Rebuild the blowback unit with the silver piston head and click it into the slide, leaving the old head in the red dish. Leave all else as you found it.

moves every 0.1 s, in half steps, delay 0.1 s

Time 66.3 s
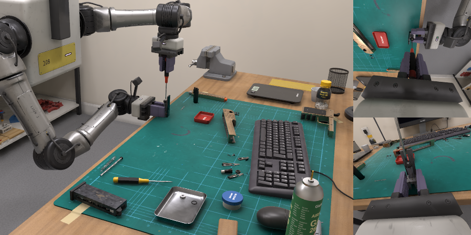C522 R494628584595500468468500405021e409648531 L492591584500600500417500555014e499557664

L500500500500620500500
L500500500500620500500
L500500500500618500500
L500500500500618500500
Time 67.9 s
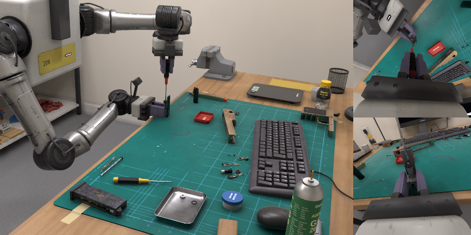C522 R494628584595500468468500405021e408649531 L492593584500600500597500525014e500563664

L500506500500382500500
L500506500500380500500
L500506500500378500500
L500506500500378500500e499488501
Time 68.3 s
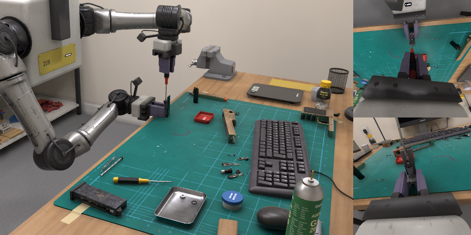C522 R494628584595500468468500405021e408649531 L492593584500600500549500587014e499562664

L499506499500380500500
L499506499500380500500
L499506499500378500500
L500506500500378500500
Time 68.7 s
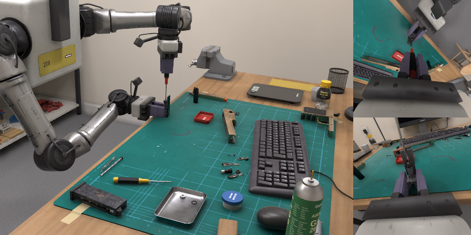C522 R494628584595500468468500405021e409650531 L492593584500600500468500595014e499560664

L500506500500378500500
L500506500500380500500e499488501
L500506500500380500500
L500506500500378500500
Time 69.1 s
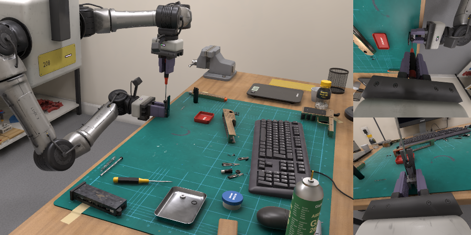C522 R494628584595500468468500405021e409650531 L492593584500600500408500540014e499558664

L500506500500378500500
L500506500500378500500
L500506500500380500500
L500506500500380500500e499486501
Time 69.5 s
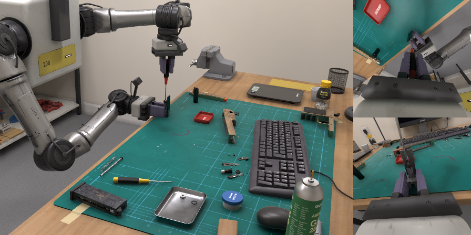C522 R494628584595500468468500405021e409650531 L492593584500600500409500458014e499557664

L501506501500378500500
L501506501500378500500
L501506501500378500500
L501506501500380500500
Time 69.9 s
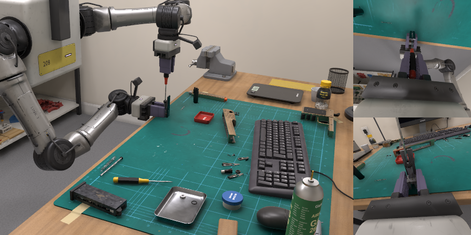C522 R494628584595500468468500405021e409649531 L492592584500600500470500405014e499554665

L501506501500380500500e499492504
L499506501500378500500
L499506501500378500500
L499504501500386500500e497486503
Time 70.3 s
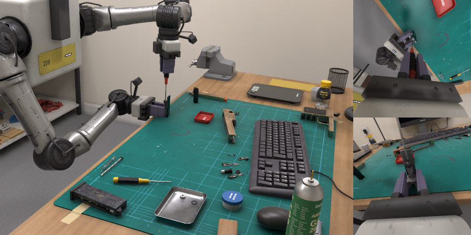C522 R494628584595500468468500405021e408649531 L493592584500600500551500414014e499552665

L500500500500426500500
L500494500500468500500
L500492500
hold
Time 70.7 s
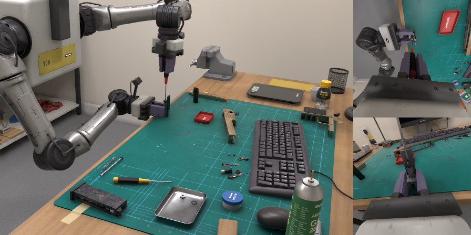C522 R494628584595500468468500405021e409649531 L492592584500600500582500443014e498550665

hold
hold
L500500500500548500500
L500500500500594500500
L500500500500618500500
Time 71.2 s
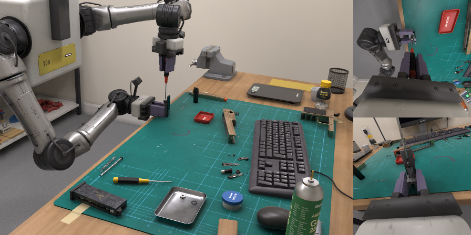C522 R494628584595500468468500405021e409649531 L493591584500600500576500435014e498550665

L500500500500618500500
L500500500500618500500e501510499
L500502500500618500500
L500500500500618500500
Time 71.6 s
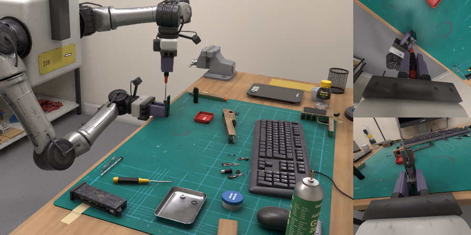C522 R494628584595500468468500405021e409649531 L492591584500600500503500400014e499553665

L499500499500618500500e501508496
L499500499501618501500
L500500500501618501500
L500500500500618500500
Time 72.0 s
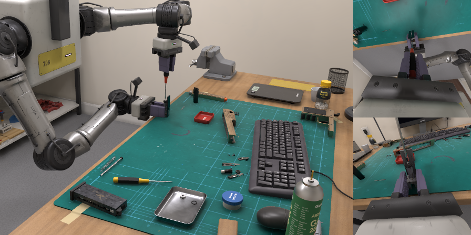C522 R494628584595500468468500405021e409649531 L492591584500600500428500430014e499555665

L500500500499618499500e500504500
L500500500500620500500
L500500500500620500500
L500500500500618500500
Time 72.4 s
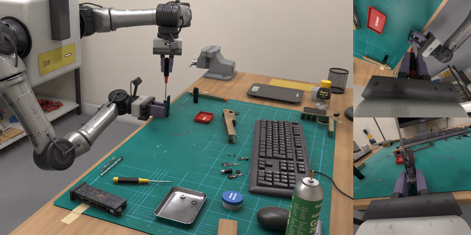C522 R494628584595500468468500405021e409649531 L492591584500600500400500507014e499557665

L499500501500618500500
L499500501501618499500
L500500500500620500500e500502500
L500500500500620500500
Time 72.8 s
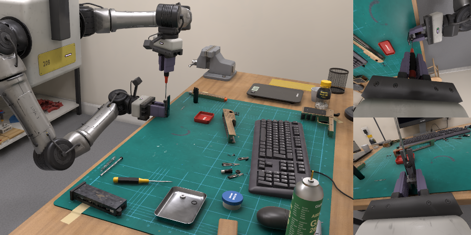C522 R494628584595500468468500405021e409649531 L492591584500600500438500579014e499560664

L501500501500618500500
L500500500500618500500
L500500500500618500500
L501498499500618500500e501506499
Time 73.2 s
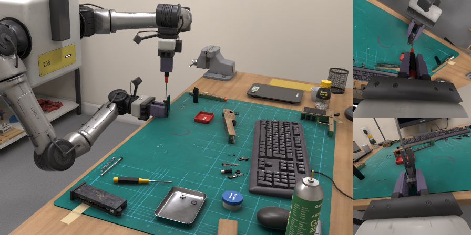C522 R494628584595500468468500405021e409649531 L492592584500600500517500599014e499561664

Re499496499 L500500500500620500500e500496500
L500500500500620500500e499480504
L501502501500612500500
L501504501500572500500e499492504
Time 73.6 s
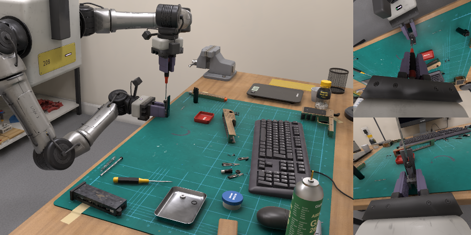C522 R494628584595500468468500405021e408649531 L492592584500600500585500553014e499561664

L500514500
L500508500500504500500
hold
hold
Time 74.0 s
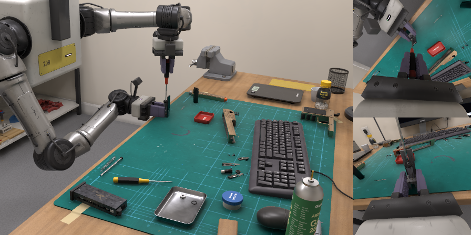C522 R494628584595500468468500405021e409649531 L493592584500600500597500524014e499560664

L499506499500454500500
L499506499500406500500
L499506499500382500500
L499506499499380499500e499490504
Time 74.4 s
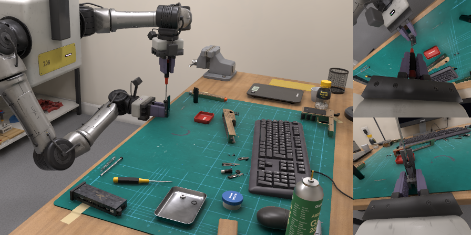C522 R494628584595500468468500405021e408649531 L492592584500600501586499551014e499560664

L499506499499378499500
L500506500499378499500
L500506500499378501500
L500506500500380500500
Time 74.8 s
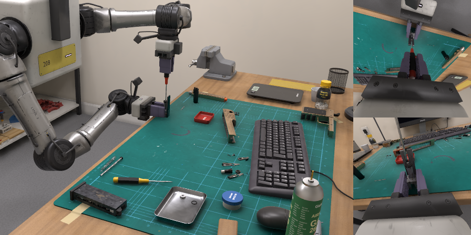C522 R494628584595500468468500405021e409649531 L492592584500600501520499598014e499558664

L499506499500380500500e499488501
L499506499499380499500
L500506500499378499500
L501506499500378500500
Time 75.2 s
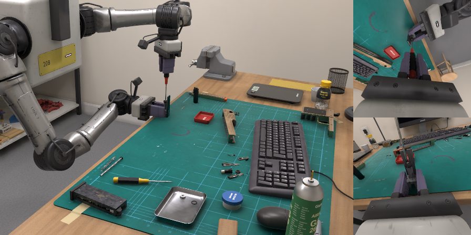C522 R494628584595500468468500405021e409649531 L492592584500600500441500580014e499555665

L501506499500378500500
L501506499500378500500e499486501
L500506500500380500500
L500506500500378500500
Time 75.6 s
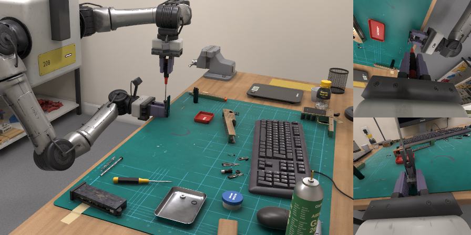C522 R494628584595500468468500405021e409649531 L492592584500600500400500509014e499554665

L500506500500378500500
L500506500500378500500
L501506501500380500500e497486503
L501506501500380500500
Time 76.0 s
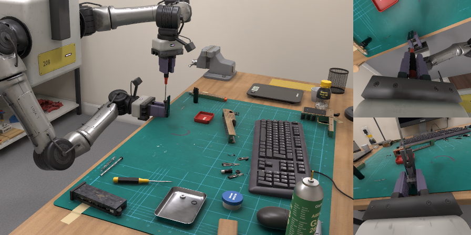C522 R494628584595500468468500405021e409649531 L492592584500600500427500432014e499552665

L501506501500378500500
L500506500500378500500
L500506500500378500500
L499506501500380500500e497486500
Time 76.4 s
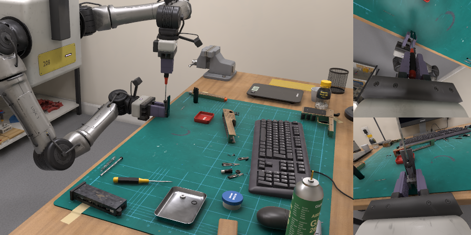C522 R494628584595500468468500405021e409649531 L493592584500600500501500400014e498549665

L499506501500380500500
L499504501500386500500
L499500501500424500500
L500494500500468500500
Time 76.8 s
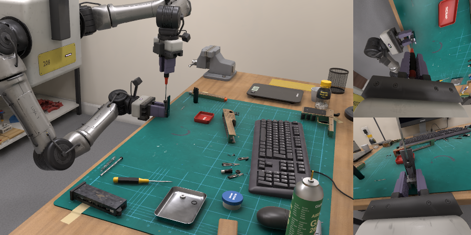C522 R494628584595500468468500405021e408649531 L493592584500600500574500433014e498546666

L500492500
hold
hold
hold
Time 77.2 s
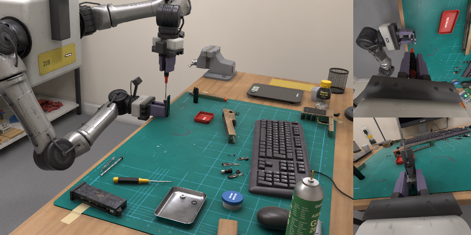C522 R494628584595500468468500405021e409649531 L493591584500600500582500443014e497546666

L500500500500546500500
L500500500500594500500e501508499
L500500500500618500500
L500500500500618500500
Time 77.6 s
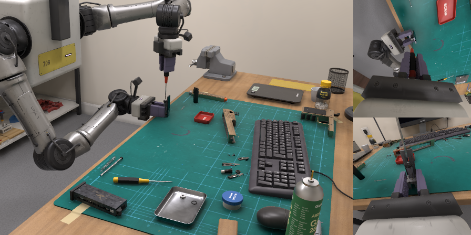C522 R494628584595500468468500405021e409649531 L493591584500600500553500415014e498547666

L500500500501618501500
L501500499501618501500e503510497
L500500497500618500500
L499500499500618500500
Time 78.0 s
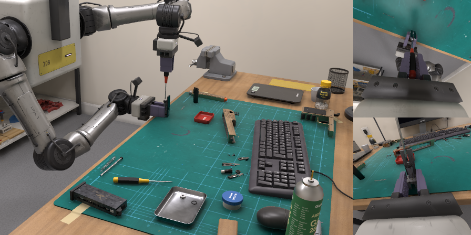C522 R494628584595500468468500405021e409649531 L493591584500600500472500404014e498550665

L500500500500618500500
L500500500500618500500e501508499
L500500500500618500500
L499500501500618500500
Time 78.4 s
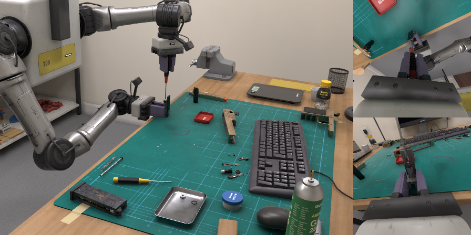C522 R494628584595500468468500405021e409649531 L492591584500600500410500456014e499552665

L499500501500620500500
L500500500500620500500e501510499
L500500500500618500500
L500500500501618499500
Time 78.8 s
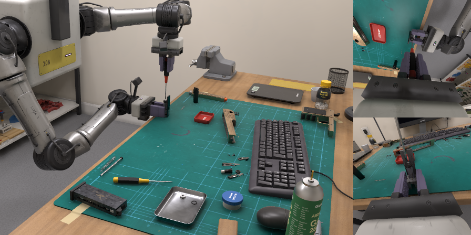C522 R494628584595500468468500405021e409649531 L492591584500600500407500537014e499555665

L500500500500618500500
L500500500500620500500e500504500
L500500500500618500500
L501500501500618500500
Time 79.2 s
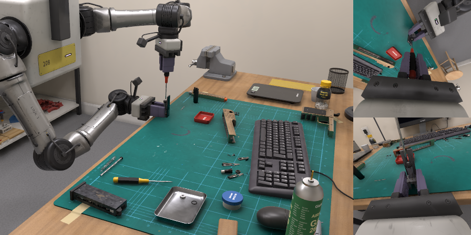C522 R494628584595500468468500405021e409649531 L492591584500600500466500594014e499557665

L500500500500618500500
L500500500500618500500
L500500500500620500500e500504500
L501500501500620500500
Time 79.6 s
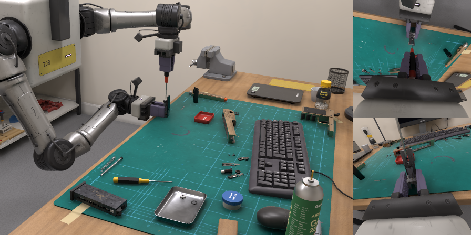C522 R494628584595500468468500405021e409649531 L492591584500600500546500589014e499559664

L501500501500618500500
L500500500500610500500
L500506500500572500500
L500512500500530500500
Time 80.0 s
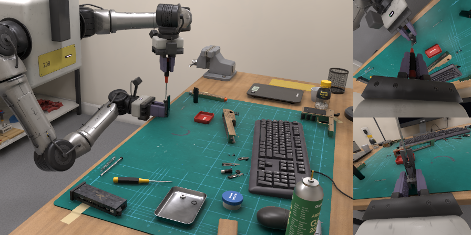C522 R494628584595500468468500405021e409650531 L492592584500600500596500529014e499561664

hold
hold
L500506500500454500500
L500506500500406500500
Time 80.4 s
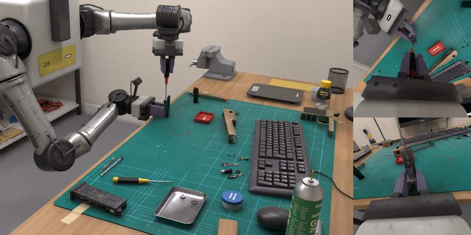C522 R494628584595500468468500405021e409650531 L492592584500600500597500525014e499562664

L500506500500382500500
L499506499500380500500e499488501
L499506499500378500500
L499506499500378500500
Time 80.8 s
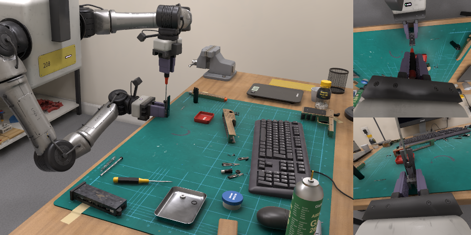C522 R494628584595500468468500405021e409650531 L492592584500600500549500587014e499561664

L500506500500380500500
L500506500500380500500
L500506500500378500500
L499506499501378499500e500488500
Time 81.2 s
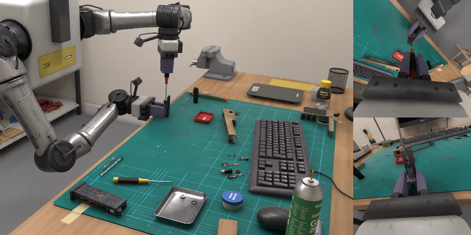C522 R494628584595500468468500405021e409651531 L492592584500600500468500595014e499559664

L500506500501378499500
L500506500500380500500
L500506500500380500500
L500506500500378500500e499490501
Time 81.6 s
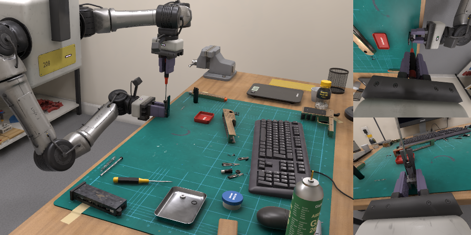C522 R494628584595500468468500405021e409650531 L492592584500600500408500540014e499557664

L500506500500378500500
L500506500500378500500
L500506500500380500500e499490501
L500506500500380500500
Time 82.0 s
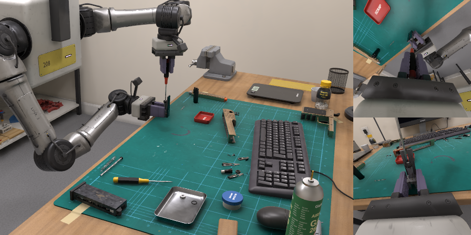C522 R494628584595500468468500405021e409650531 L492592584500600500409500458014e499555665

L501506501500378500500
L501506501500378500500e497488503
L501506501499378499500
L499506501499380499500
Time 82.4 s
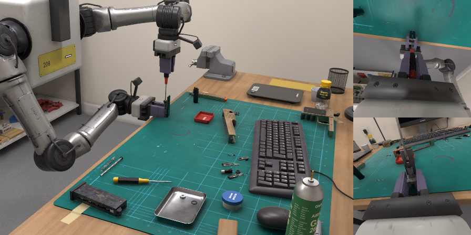C522 R494628584595500468468500405021e409650531 L493592584500600501470501405014e498552665

L499506501500380500500
L500506500500378500500e497484503
L501506501500378500500
L501504501500386500500
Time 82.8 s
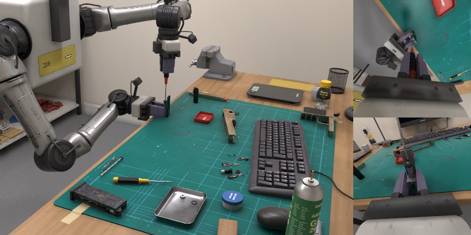C522 R494628584595500468468500405021e409650531 L493592584500600500551500414014e498550665

L499498501500426500500
L499492501500468500500
hold
hold
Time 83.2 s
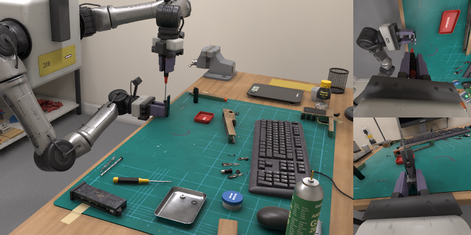C522 R494628584595500468468500405021e409650531 L492591584500600500582500443014e498547665

hold
R500500500500500500519 L501482501
L502466504499504499500
L501468517488520495500
L499486534475536492500
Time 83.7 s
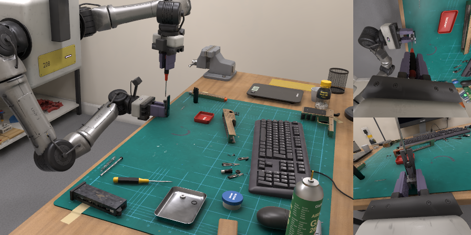C522 R494628584595500468468500405021e409650531 L493588584500600500582500443014e497546666

L499502547468548491500
R496502502 L500508548467552489500
R482502505 L506514548467552489500
R467496511500498503500 L509518548467552489500e454542601
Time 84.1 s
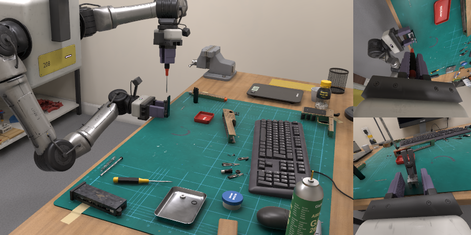C522 R493628584595500468468501405040e409650531 L493587593504598480561482423014e493551683

R458472514500494506500 L510520549467552489500
R462444509502488510500 L513520546467554489500
R477418501504482514500e517492499 L518522543464554490500
R494404495505478518500e535482499 L522524538464552490500
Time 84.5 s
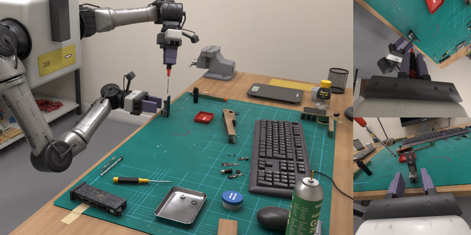C522 R486622586596504472472500404040e406651532 L495591602499590457527459413014e483560702

R506406490504476525500e551474502 L524524537465552488500
R513420482501472535500e558468503 L523524531468552488500
R521446473496466553500e565462504 L520524523471546490500
R526470467493462568500e573454508 L516524512475538492500
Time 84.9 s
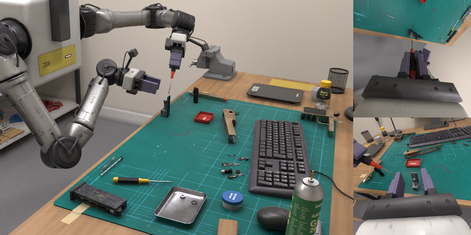C522 R486604584597522489489499401040e415647532 L499596610486578438493437423014e474568713

R529486464491458580500e579444513 L507526498486522495500
R526490467491456580488e584432505 L499530486
R516490482495466563500e595406429 L495526485
R506498490499484544500e582398389 L495516488
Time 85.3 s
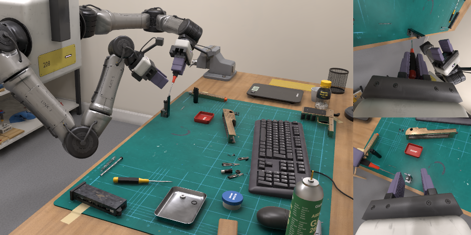C522 R492600577573568511519495402040e431636533 L501601610477571433478429433014e473571713

R502504489496498534500e557416411 L496510489
R501506496499498531500e537436450 L495510490500502500500
R500504503500498530500e530444466 L496510496
R499506507501514535500e536426465 L498506496
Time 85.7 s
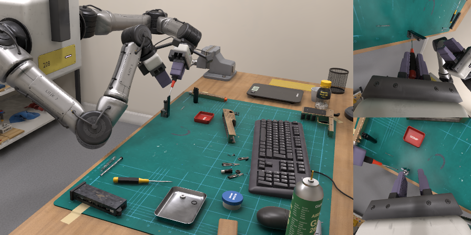C522 R493600575551585514527500404028e444618517 L500604608477571433477429433014e474573712

R495512517500542545500e548398473
R490518529498564554500e552390492
R487522539499570555500e544410517
R486518541500560548500e529442528
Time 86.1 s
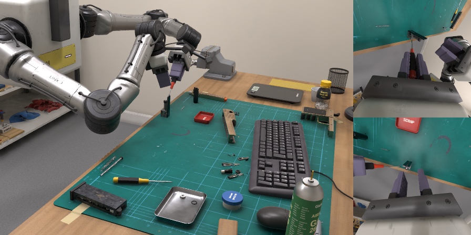C522 R492602578526596505502505400028e453600512 L500605607476571433477429433014e475573711

R488512532501542535500e518460522
R493508517501526520500e509476511
hold
hold
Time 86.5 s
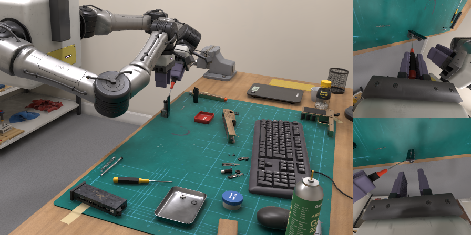C522 R490605585501600500469501405028e457590516 L500605607476571433477429433014e475573711

hold
hold
hold
R500500500499500501500
hold
